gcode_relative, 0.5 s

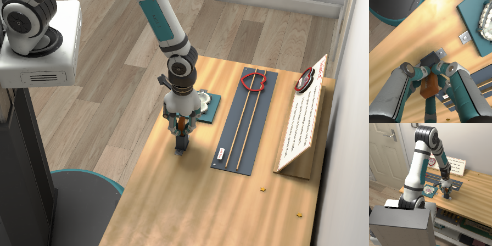R 462 -137 73, -1 0 -100, 94 -33 -1, 12, tips 0 -14 146, 16 -6 147, 8 11 145, -8 11 146, -18 -7 146. Base. Camera 409 -1326 1273, 4 71 -70, 100 -6 -1

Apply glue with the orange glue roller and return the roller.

G91 G1 X0.6 Y0.0 Z-1.2 A0.0 B0.0 C0.0 S15.4
M100 (thumb) 0.0 -35.2 22.3
M100 (index) 40.4 -8.4 31.1
M100 (middle) 6.0 33.0 16.1
M100 (ring) -7.1 35.9 18.1
M100 (little) -40.0 -7.2 31.0
